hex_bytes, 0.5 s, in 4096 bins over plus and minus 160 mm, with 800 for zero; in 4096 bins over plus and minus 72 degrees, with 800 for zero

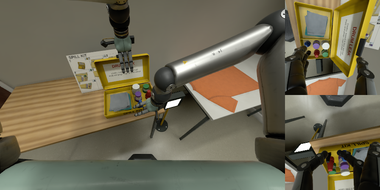R 57 508 283, -6 97 24, -99 -3 -16, 23, tips 0 -21 145, 23 98 133, 0 20 146, -23 102 129. L -98 304 490, -6 97 25, -25 -25 94, 126, tips 0 76 145, 23 -75 146, 0 -74 146, -23 -75 146. Base. Head 0 52. Camera 642, 0 79 61, 100 0 0

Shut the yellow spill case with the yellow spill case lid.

8117EA7F6800800800D1C8008008008008008008008008008008008007E67EB7EC7FC8028010008008008008008008008008008008008008007FC7F77FF800800
